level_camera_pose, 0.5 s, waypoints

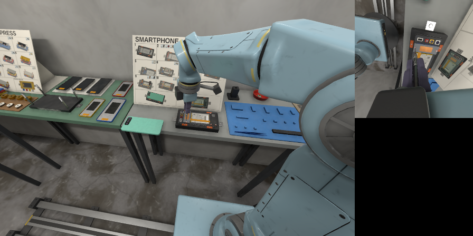R 37 327 361, 0 100 0, -23 0 97, 7. Base. Head 8 46. Camera 426, 0 72 70, 100 0 0
R509582340500600500477500597007 B500500500 E500500

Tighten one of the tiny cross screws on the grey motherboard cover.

R509583340500600500530500595000
